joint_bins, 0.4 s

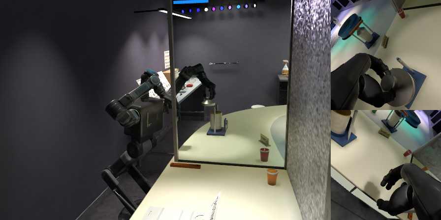R joints 136 55 -81 120 -76 89 -130, 364 -164 223, 0 0 -100, 94 35 0, 28, tips 15 25 125, 24 68 126, 6 68 125, -10 40 66, -21 40 59. L joints -15 137 53 102 117 -68 36, 450 192 255, 0 1 -100, -97 23 0, 33, tips 15 -21 124, 24 -69 125, 6 -69 125, -10 -43 56, -22 -42 51. Torso joints 233. Base. Camera 1342 -1669 663, -55 80 -23, 83 55 -5

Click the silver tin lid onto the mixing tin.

128 128 128 128 128 128 128 75 128 128 128 128 128 128 128 128 128 128 128 128 128 128 128 128 127 128 133 126 132 131 47 128 128 128 128 128 128 128 128 128 128 128 128 128 128 128 128 128 128 128
